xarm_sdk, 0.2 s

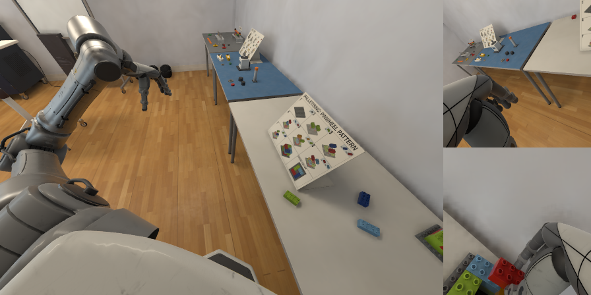R 551 -727 81, 0 1 -100, 67 -74 0, 13, tips 15 31 134, 17 72 135, 7 49 68, -11 47 60. L 494 457 367, 0 0 -100, -100 0 0, 104, tips 9 10 133, 25 -112 135, 7 -113 135, -11 -113 131. Base. Camera 126 31 667, 61 27 -75, 40 -91 0
right.set_servo_cartesian([551.4, -727.2, 80.6, -179.8, -0.5, 41.9])
right.set_gripper_position(106)
right.move_thumb(15.4, 31.2, 134.0)
right.move_index(16.5, 72.0, 135.1)
right.move_middle(7.2, 48.7, 67.6)
right.move_ring(-10.8, 47.0, 60.2)
left.set_servo_cartesian([494.4, 457.2, 366.6, 179.9, 0.0, -90.0])
left.set_gripper_position(850)
left.move_thumb(8.8, 9.9, 133.1)
left.move_index(24.9, -112.5, 134.8)
left.move_middle(6.5, -112.6, 135.3)
left.move_ring(-11.3, -113.1, 131.3)
base.move(0.0, 0.0, 0.0)

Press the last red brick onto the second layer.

right.set_servo_cartesian([551.3, -727.4, 77.1, -180.0, 0.1, 41.6])
right.set_gripper_position(0)
right.move_thumb(20.0, 68.3, 117.4)
right.move_index(23.0, 35.0, 118.3)
right.move_middle(7.2, 47.9, 68.3)
right.move_ring(-10.8, 47.1, 60.2)
left.set_servo_cartesian([494.4, 457.4, 366.5, 179.8, -0.1, -90.0])
